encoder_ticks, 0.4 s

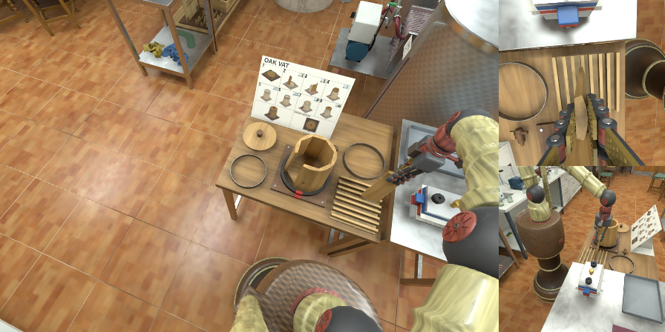R joints 5 -13 83 49 3 66 -105, 565 -37 1031, -9 5 -99, -99 -15 8, 14. Torso joints 289. Base. Camera 31 223 1760, 37 23 -90, 53 -85 0
2108,1902,2995,2601,2077,2800,853,14,289,0,0,2048

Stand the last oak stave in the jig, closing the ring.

2023,1755,3039,2732,2098,2766,1036,0,289,0,0,2048
